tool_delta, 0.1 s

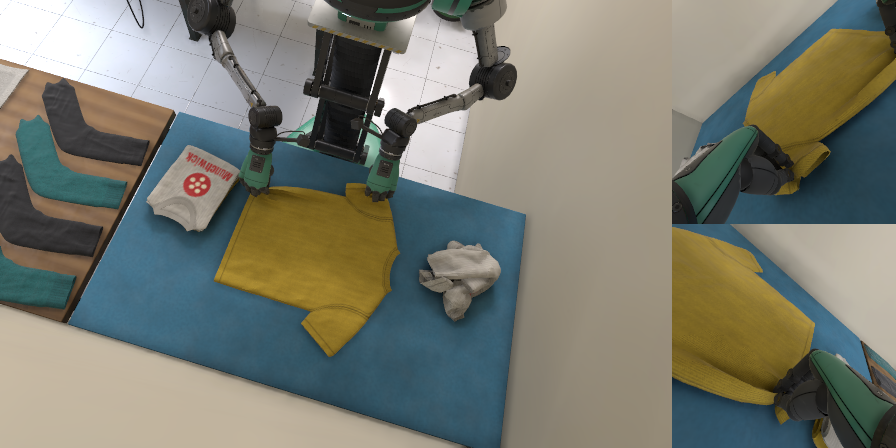R -106 1010 476, 2 100 3, -28 4 -96, 0, tips 15 40 124, 22 51 126, 3 47 125, -12 47 122, -27 49 109. L 187 989 471, 1 100 2, 27 -2 96, 0, tips 15 -41 125, 22 -53 126, 2 -49 125, -12 -47 122, -28 -49 109. Base. Camera 1031, 8 93 35, 100 -9 0

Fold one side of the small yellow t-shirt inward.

R500503495502500500500t506541476i496474487m502490494r500500500l500501500 L500492486499500500501t506458475i497527486m504510494r500500500l500500500
